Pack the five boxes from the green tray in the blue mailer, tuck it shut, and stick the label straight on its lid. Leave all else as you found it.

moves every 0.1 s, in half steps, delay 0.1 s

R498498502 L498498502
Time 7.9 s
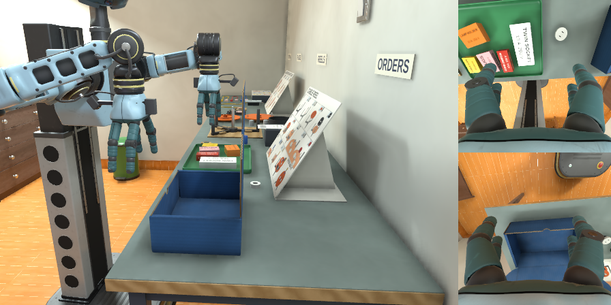C517 R450554414500600500513500599112t519434631i519566631m481566631r481434631e379524400 L484550506500600500487500401112t519566631i519434631m481434631r481566631e476505582

hold
R499498504
R502500508 L498500502
R503500514502498500500
R506502519504498497500e510508500
R509502525505496497500e514512499
R512502530505496497500e518514498
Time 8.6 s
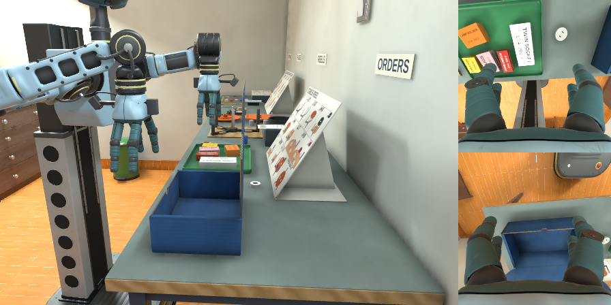C517 R450555416500600501512499599112t519434631i519566631m481566631r481434631e379524399 L484550506500600500487500401112t519566631i519434631m481434631r481566631e476505582

R513502534505494497500e520512498
R514500540505494497500e524510497
R515500544508494498500e526508497
R516498546508492498500e530506498
R516496548506492499500e532502497
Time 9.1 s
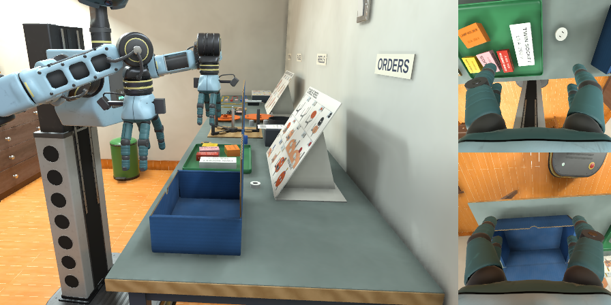C517 R454555423502600505508495599112t519434631i519566631m481566631r481434631e383526399 L484550506500600500487500401112t519566631i519434631m481434631r481566631e476505582

R516494550504492497500e530502496
R514494550504492497500e536498499
R512492549502492498500e532496497
R510490547502492500500e532492497
R507490543500494500500e530488498
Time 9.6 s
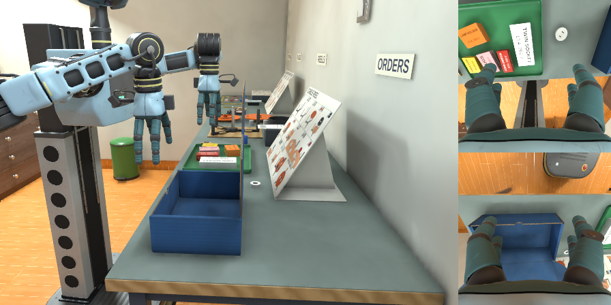C517 R457554432502600508503492600112t519434631i519566631m481566631r481434631e390526398 L484550506500600500487500401112t519566631i519434631m481434631r481566631e476505582

R504488540498494500500e526484497
R501488536496496499500e526480499
R499488533e518478498
R497490527496500501500e518478498
R494490522496502501500e514476497
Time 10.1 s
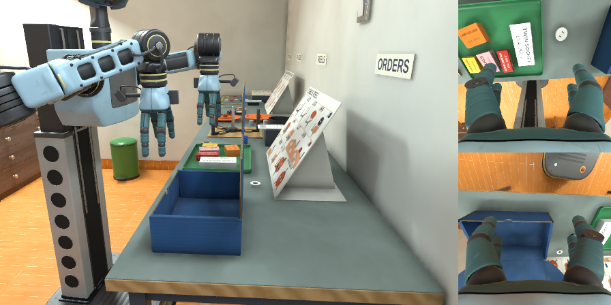C517 R458552439502600506500494600112t519434631i519566631m481566631r481434631e395522398 L484550506500600500487500401112t519566631i519434631m481434631r481566631e476505582

R491492518494502501500e510478498
R491492514494504501500e506478499 Le498500500
R488492513494504501500e504480499
R489492508496506501500e500480500 Le498496500
R489494506496506501500e498484500
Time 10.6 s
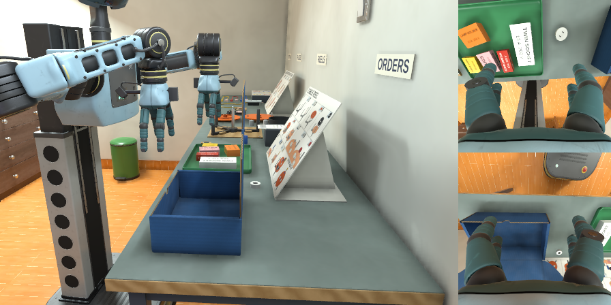C517 R456551442501600502502498600112t519434631i519566631m481566631r481434631e396518398 L484550506500600500487500401112t519566631i519434631m481434631r481566631e476505582

R489496506498508500500e496486501 Le500506498
R489496504498508500500e496490503
R489496504e495492503
R489496504498506502500e496492503
R491498504e496494503
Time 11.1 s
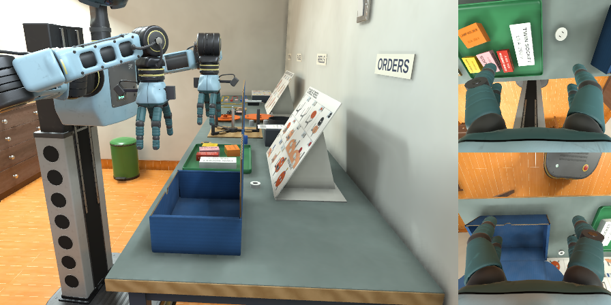C517 R455551442501600500506499600112t519434631i519566631m481566631r481434631e395516398 L484550506500600500487500401112t519566631i519434631m481434631r481566631e476505582

R493498504498504502500e498496502
R495498503500504500500e496498503
R495498503e498498502
Re498500502
hold
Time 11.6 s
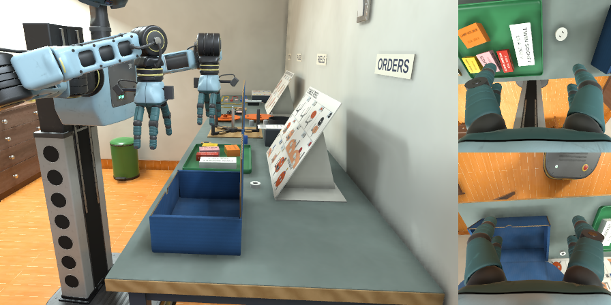C517 R454550442500600500509500600112t519434631i519566631m481566631r481434631e395515398 L484550506500600500487500401112t519566631i519434631m481434631r481566631e476505582

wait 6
R496498503
hold
hold
hold
R510506527t500504500i500496500m500496500r500504500 L494498532t500495500i500505500m500505500r500495500
R523516550t500512500i500488500m500488500r500512500 L491498565t500488500i500512500m500512500r500488500
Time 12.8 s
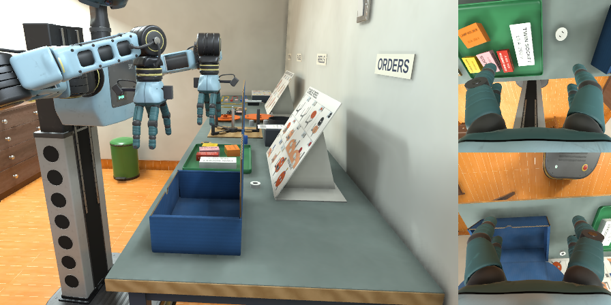C517 R453550443500600500509500600112t519434631i519566631m481566631r481434631e395515398 L484550506500600500487500401112t519566631i519434631m481434631r481566631e476505583

R540528586500498500500t500512500 L488496609t500488500i500512500m500512500r500488500
R553536609500496500500t500511500i500489500m500489500r500511500 L484496640t500489500i500511500m500511500r500489500
R561542626t500511500i500490500m500490500r500511500 L480496659t500489500i500511500m500511500r500489500
R564546634500496500500t500510500i500489500m500489500r500511500 L478496668t500489500i500511500m500511500r500489500
R565546638500496498500i500488501m500488501r500512501e649516569 L477496672t500489500i500511500m500511500r500489500
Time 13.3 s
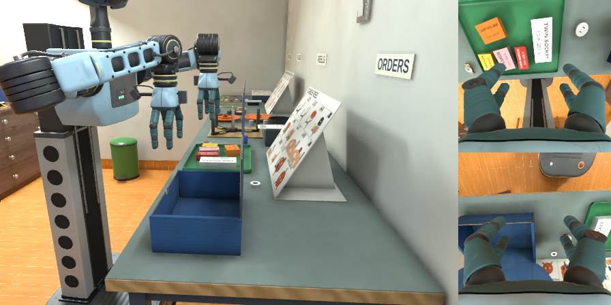C517 R461556457499600500508500600084t519450631i519551632m481551632r481449632e412516401 L482550525500600499487499401084t519549631i519449631m481449631r481551631e474506601

R566548640500496498500i500498500m500498500r500502500e642516583 L477496672t500496500i500509500m500509500r500491500
R566548640500494498500t500506500i500492500m500492500r500508500e632514595 L477496674t500496500i500504500m500504500r500496500
R566548640t500518498i500476496m500476496r500524496 L477496674t500499500i500500499m500500499r500500499
R566548640502494498500t500505499i500493499m500493499r500506499 L477496674t500493499i500509499m500509499r500491499
R565548638t500493500i500507500m500507500r500493500 L477496672t500499500i500502500m500502500r500498500
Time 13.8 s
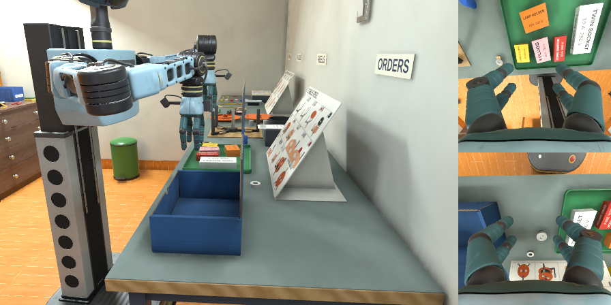C517 R475566486499600499505501600047t519468631i519531631m481531631r481469631e444520421 L478549561501600499487499401063t519539631i519460631m481460631r481540631e453511635

R564546634502496498500 L476496668t500493499i500510499m500511499r500489499
R563544626502496498500i500510500m500510500 L476496662t500502500i500498500m500498500r500502500
R553538609 L478496641
R543530587 L483496614
R527520554 L486498572
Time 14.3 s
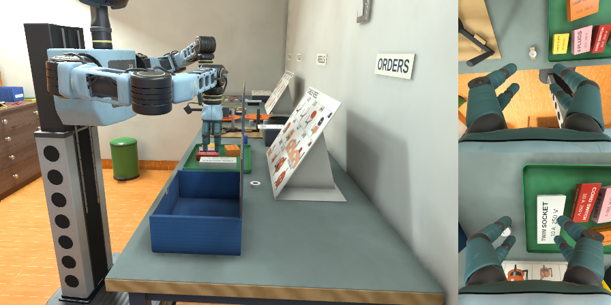C517 R487574510498600499502501600069t519457631i519543631m481543631r481458632e457524443 L475549592500600499487499401058t519537631i519464631m481464631r481536631e426514650

hold
R506504509 L495498513
hold
hold
hold
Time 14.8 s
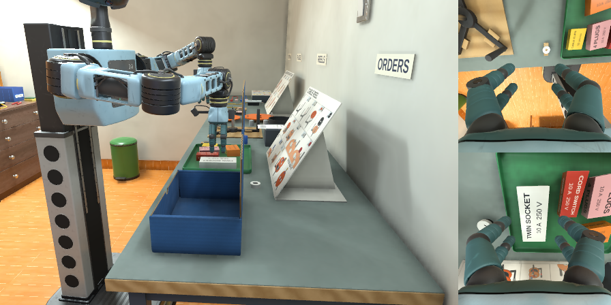C517 R490576515499600500502500600070t519457631i519543631m481543631r481458632e458525446 L473549599500600500487500401060t519538631i519462631m481462631r481538631e422515651

hold
hold
R499500494 L497498496
hold
R499500494 L497496496
hold
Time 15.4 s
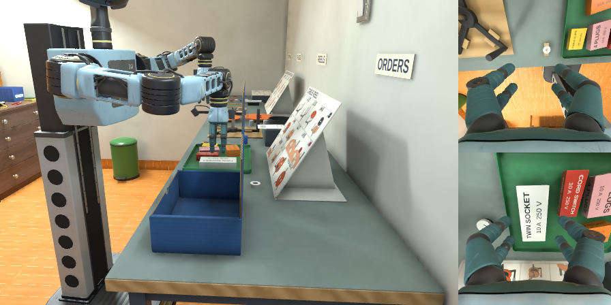C517 R490576515500600500502500600070t519457631i519543631m481543631r481458632e458525446 L473549599500600500487500401060t519538631i519462631m481462631r481538631e422515651

hold
hold
R495518497
R495536497e497510496
R495552495
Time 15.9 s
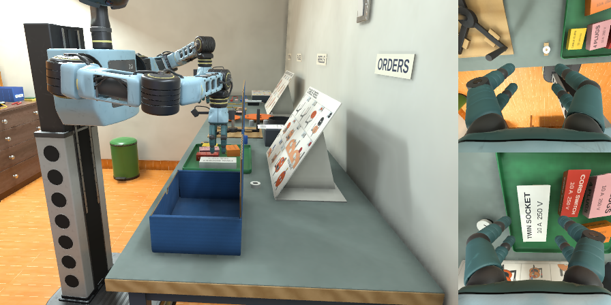C517 R490578515500600500502500600070t519457631i519543631m481543631r481458632e458525446 L473548599500600500487500401060t519538631i519462631m481462631r481538631e422515651

R497558496
R497558496
R498552498
R496536499
R498520498
